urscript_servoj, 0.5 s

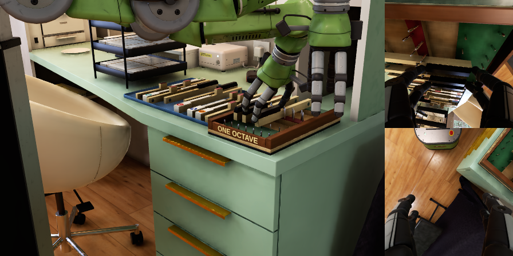R joints -32 30 39 40 126 139 68, 553 94 176, 0 0 -100, 0 100 0, 126, tips 18 -74 147, 18 74 147, -18 74 147, -18 -74 147. L joints 9 -11 66 39 27 -136 92, 437 358 69, -29 35 -89, -59 -80 -12, 89, tips 18 51 147, 18 -53 147, -18 -44 147, -18 43 146. Torso joints 683. Base. Camera 472 -701 407, -19 92 -35, 98 19 -3
servoj([-0.5528, 0.5192, 0.6784, 0.6984, 2.2063, 2.4338, 1.1891]) # right
rq_move(0) # right
set_thumb([0.018, -0.074, 0.147]) # right
set_index([0.018, 0.074, 0.147]) # right
set_middle([-0.018, 0.074, 0.147]) # right
set_ring([-0.018, -0.074, 0.147]) # right
servoj([0.1637, -0.1882, 1.1547, 0.6756, 0.4679, -2.3810, 1.6140]) # left
rq_move(76) # left
set_thumb([0.018, 0.051, 0.147]) # left
set_index([0.018, -0.053, 0.147]) # left
set_middle([-0.018, -0.044, 0.147]) # left
set_ring([-0.018, 0.043, 0.146]) # left
set_torso([0.683])
set_base([0.000, 0.000, 0.0000])

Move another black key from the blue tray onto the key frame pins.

servoj([0.1635, -0.1890, 1.1550, 0.6763, 0.4675, -2.3807, 1.6141]) # left
rq_move(62) # left
set_thumb([0.018, 0.056, 0.147]) # left
set_index([0.018, -0.056, 0.147]) # left
set_middle([-0.018, -0.056, 0.147]) # left
set_ring([-0.018, 0.056, 0.146]) # left
set_base([0.000, 0.000, -0.0003])
